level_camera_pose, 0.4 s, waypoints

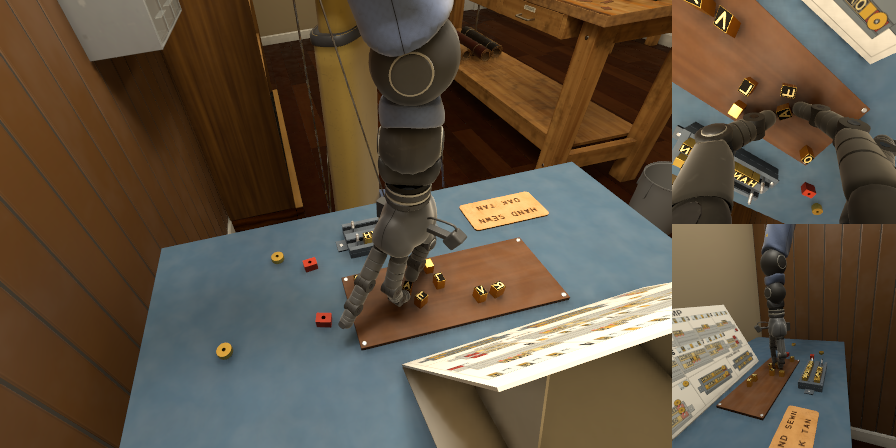R 66 490 382, 0 100 1, -69 1 -72, 73, tips 0 -22 176, 15 21 178, -15 125 156. Base. Camera 528, -7 68 73, 100 10 0
R517623345500600501431501428073t500500500i500500500m500500500 B500500500

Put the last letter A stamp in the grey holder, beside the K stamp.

R517622345500600500431501428064t500506500i500494500m500501499
